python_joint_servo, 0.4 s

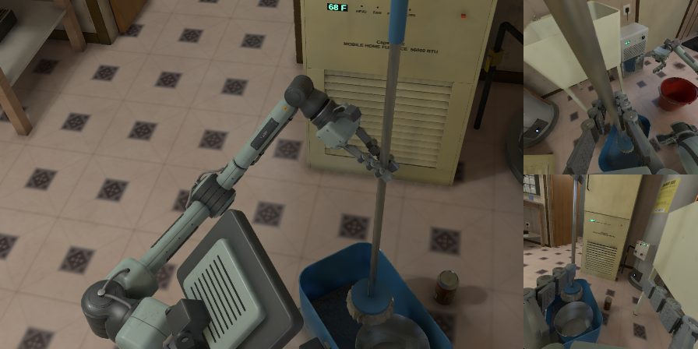R joints -25 25 71 117 115 -76 128, 371 -482 681, 89 44 -7, 44 -90 -2, 116. L joints 85 -4 -29 70 -97 94 -24, 572 -178 911, -2 -82 -57, -100 2 0, 17. Torso joints 42. Camera -236 -427 1898, 53 37 -76, 49 -87 -9
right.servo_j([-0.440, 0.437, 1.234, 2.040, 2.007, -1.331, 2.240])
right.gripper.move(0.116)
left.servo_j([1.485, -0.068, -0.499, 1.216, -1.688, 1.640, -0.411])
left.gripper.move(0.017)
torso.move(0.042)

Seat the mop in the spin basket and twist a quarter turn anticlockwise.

right.servo_j([-0.444, 0.438, 1.234, 2.039, 2.011, -1.328, 2.237])
left.servo_j([1.542, -0.204, -0.583, 1.042, -1.547, 1.613, -0.595])
left.gripper.move(0.000)
torso.move(0.043)
